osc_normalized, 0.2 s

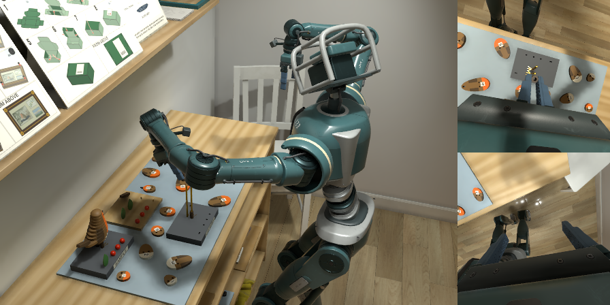R 287 -302 1188, 0 0 -100, 0 -100 0, 110. L 428 290 1051, -42 -9 -90, -20 98 0, 11. Base. Camera -300 1431 1979, 37 -76 -53, -89 -45 2

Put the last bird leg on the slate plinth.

[0.000, 0.000, 0.000, 0.000, 0.000, 0.000, -1.00, -0.043, 0.005, -0.035, 0.008, 0.005, -0.017, 0.97, 0.000, 0.000, 0.000]
